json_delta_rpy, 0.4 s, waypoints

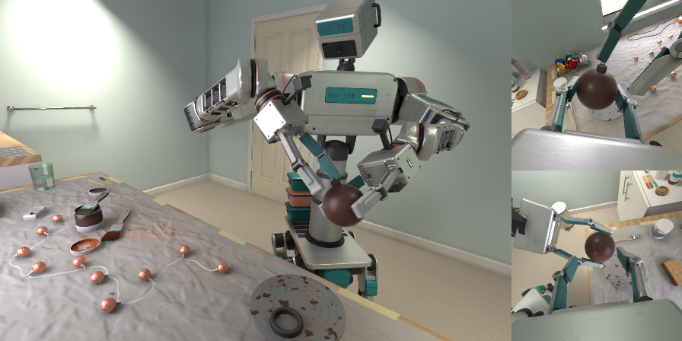R 683 -302 289, 47 52 -71, 74 -67 1, 88. L 723 -277 246, 44 -80 -41, -88 -28 -39, 77. Camera 1146 -495 443, -95 11 -28, 11 99 3

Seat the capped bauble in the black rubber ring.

{"right": {"position": {"x": 6.5, "y": -8.2, "z": -1.6}, "rotation": {"roll": 12.3, "pitch": 8.0, "yaw": -9.8}, "grip": 0.68}, "left": {"position": {"x": 3.4, "y": -2.0, "z": 0.8}, "rotation": {"roll": -2.3, "pitch": 2.3, "yaw": 3.8}, "grip": 0.47}}
